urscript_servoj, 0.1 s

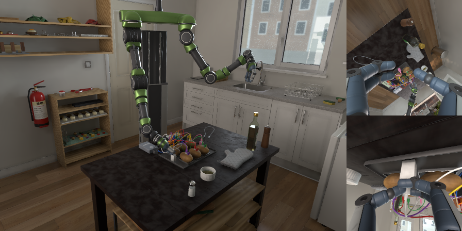R joints 3 30 13 106 -40 94, 585 -80 818, 7 67 -74, -98 -11 -19, 0, tips 0 -5 126, 12 -3 125, -12 14 131. L joints 62 28 101 62 -103 134, 446 602 1239, 30 -20 -93, 90 -27 35, 34, tips 0 27 129, 12 -25 131, -12 -25 131. Torso joints 808. Base. Camera 1840 -630 1549, -87 37 -32, 39 92 2
servoj([0.0455, 0.5211, 0.2259, 1.8470, -0.6949, 1.6358]) # right
rq_move(255) # right
set_thumb([0.000, -0.005, 0.126]) # right
set_index([0.012, -0.003, 0.125]) # right
set_middle([-0.012, 0.014, 0.131]) # right
servoj([1.0749, 0.4938, 1.7552, 1.0900, -1.8034, 2.3328]) # left
rq_move(186) # left
set_thumb([0.000, 0.027, 0.129]) # left
set_index([0.012, -0.025, 0.131]) # left
set_middle([-0.012, -0.025, 0.131]) # left
set_torso([0.808])
set_base([0.000, 0.000, 0.0000])

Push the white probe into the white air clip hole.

servoj([0.0452, 0.5110, 0.2380, 1.8448, -0.6934, 1.6382]) # right
set_thumb([0.000, 0.013, 0.112]) # right
set_index([0.012, -0.011, 0.120]) # right
set_middle([-0.012, -0.010, 0.119]) # right
servoj([1.0718, 0.4868, 1.7629, 1.0858, -1.8030, 2.3155]) # left
rq_move(185) # left
set_thumb([0.000, 0.026, 0.129]) # left
set_index([0.012, -0.024, 0.130]) # left
set_torso([0.806])
set_base([0.000, 0.000, -0.0001])
